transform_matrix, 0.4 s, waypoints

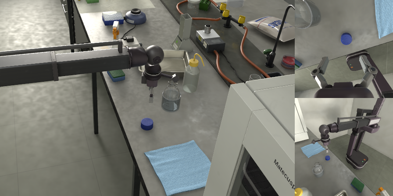R 28 -950 1057, 0 0 -100, -95 32 0, 70. Camera -1069 -530 1979, 73 -27 -62, -30 -95 6
matrix: -0.316 -0.949 0.001 0.028 -0.949 0.316 -0.001 -0.950 0.000 -0.001 -1.000 1.057; gripper: 0.070

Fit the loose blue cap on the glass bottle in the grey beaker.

matrix: -0.328 -0.945 0.001 0.020 -0.945 0.328 -0.004 -0.938 0.003 -0.002 -1.000 1.057
